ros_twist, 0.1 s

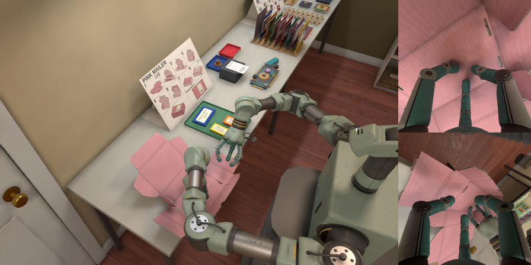R 451 -160 86, 6 60 -80, -3 80 60, 44, tips 0 -30 147, 26 15 147, -26 15 147. L 531 22 17, 3 14 -99, 17 97 15, 28, tips 0 23 146, 21 -8 145, -19 -8 145. Base. Camera 270 568 1105, 26 -61 -75, -92 -39 0

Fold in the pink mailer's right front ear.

right_twist: {linear: {x: -0.051, y: -0.041, z: -0.019}, angular: {x: 0.30, y: 0.15, z: -0.55}}
right_gripper: {position: 0.044}
right_thumb: {thumb_x: 0.000, thumb_y: 0.000, thumb_z: 0.000}
right_index: {index_x: 0.000, index_y: 0.000, index_z: 0.000}
right_middle: {middle_x: 0.000, middle_y: 0.000, middle_z: 0.000}
left_twist: {linear: {x: 0.000, y: 0.000, z: 0.000}, angular: {x: 0.00, y: 0.00, z: 0.00}}
left_gripper: {position: 0.035}
left_thumb: {thumb_x: 0.000, thumb_y: 0.000, thumb_z: 0.000}
left_index: {index_x: -0.011, index_y: -0.014, index_z: 0.004}
left_middle: {middle_x: 0.000, middle_y: 0.000, middle_z: 0.000}
cmd_vel: {linear: {x: 0.000, y: 0.000}, angular: {z: 0.00}}
